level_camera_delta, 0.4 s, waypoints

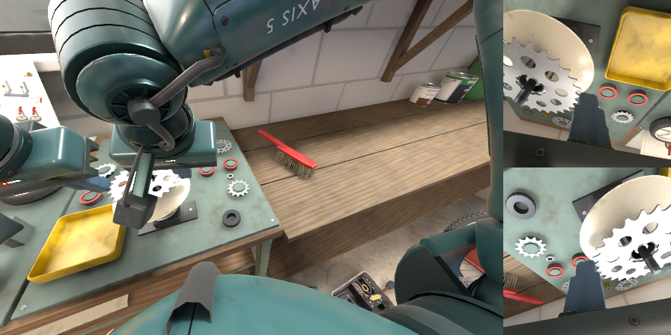R -120 207 219, -18 88 45, -97 -10 -21, 0. L -250 206 186, -4 88 47, -96 10 -25, 0. Base. Head -14 42. Camera 339, 0 67 74, 100 0 0

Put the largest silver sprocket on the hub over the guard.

R497501497500500501500 L504501499500500499500 B500500500
